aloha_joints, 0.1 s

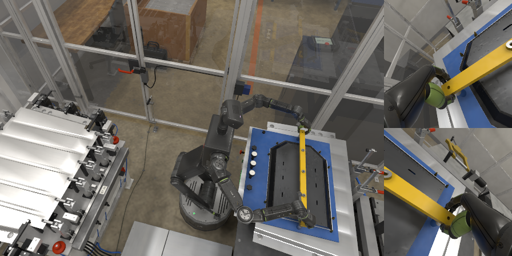R joints 77 52 -65 78 65 -69 23, 624 -350 281, -2 -1 -100, 100 2 -2, 30, tips 15 22 124, 24 67 125, 6 67 125, -10 43 56, -22 42 51. L joints 76 54 -64 80 64 -69 24, 616 362 282, -1 0 -100, -100 -1 1, 30, tips 15 -27 124, 24 -72 125, 6 -72 125, -10 -42 56, -22 -42 51. Torso joints 420. Base. Camera 58 -1062 1865, -13 61 -78, 97 25 3
[1.329, 0.946, -1.115, 1.394, 1.123, -1.209, 0.425, 0.31, 0.015, -0.027, 0.124, 0.024, -0.072, 0.125, 0.006, -0.072, 0.125, -0.010, -0.042, 0.056, -0.022, -0.042, 0.051, 1.347, 0.906, -1.133, 1.357, 1.130, -1.208, 0.397, 0.31, 0.015, 0.022, 0.124, 0.024, 0.067, 0.125, 0.006, 0.067, 0.125, -0.010, 0.043, 0.056, -0.022, 0.042, 0.051, 0.420, 0.000, 0.000, 0.000]

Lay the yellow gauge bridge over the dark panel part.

[1.319, 0.950, -1.115, 1.405, 1.117, -1.199, 0.432, 0.16, 0.018, -0.059, 0.112, 0.022, -0.056, 0.121, 0.006, -0.056, 0.120, -0.011, -0.042, 0.056, -0.021, -0.041, 0.051, 1.336, 0.911, -1.133, 1.372, 1.125, -1.197, 0.405, 0.16, 0.018, 0.056, 0.112, 0.022, 0.049, 0.119, 0.005, 0.050, 0.118, -0.010, 0.043, 0.055, -0.021, 0.041, 0.052, 0.420, 0.000, 0.000, 0.000]
